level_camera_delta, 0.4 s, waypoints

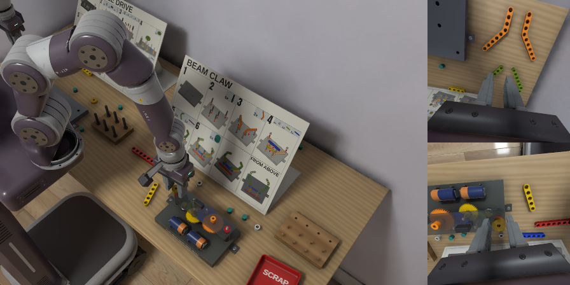R -97 932 598, 0 100 0, -83 0 56, 32. L -673 892 1153, 0 100 0, -78 0 63, 23. Base. Camera 1029, 0 78 63, 100 0 0

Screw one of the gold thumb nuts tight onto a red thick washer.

R500500500499395500500 L500500500 B500500500
